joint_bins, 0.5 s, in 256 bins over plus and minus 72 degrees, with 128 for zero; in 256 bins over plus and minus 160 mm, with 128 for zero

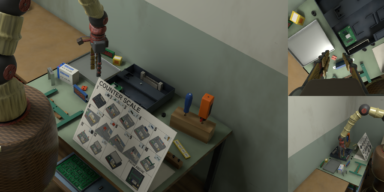R joints 10 28 38 85 1 30 38, 589 -95 124, -1 1 -100, -76 -65 0, 49. Torso joints 409. Base. Camera -845 -790 1367, 72 22 -66, 36 -93 8

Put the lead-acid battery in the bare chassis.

107 126 129 131 125 124 217 116 128 128 128 128
